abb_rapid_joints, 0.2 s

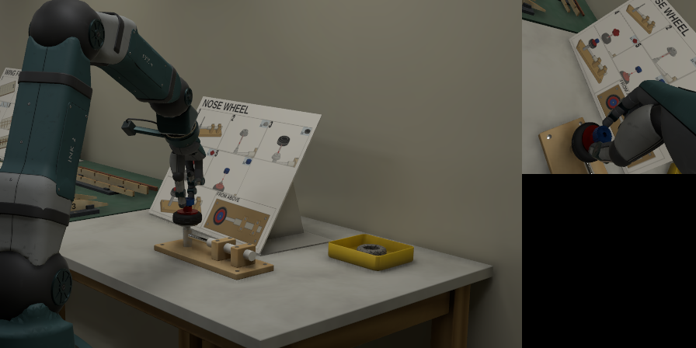R joints -34 14 101 28 0, 522 331 958, 0 0 -100, 83 56 0, 17, tips 16 24 125, 16 67 126, 7 44 72. Torso joints 477. Base. Camera -364 -1057 1314, 60 78 -18, 80 -61 2
MoveAbsJ [-34.1,13.8,101.0,28.3,-0.2], vmax, fine, tool0;
g_MoveTo 16.9;
Set_thumb [15.5,23.9,124.8];
Set_index [16.0,67.3,126.0];
Set_middle [6.8,44.3,72.0];
Set_torso [476.5];
Set_base [0.0,0.0,0.0];

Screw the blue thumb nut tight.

g_MoveTo 10.2;
Set_thumb [-1.5,29.9,124.8];
Set_index [31.0,62.3,125.9];
Set_middle [6.8,44.2,71.2];
Set_base [0.1,0.0,0.0];
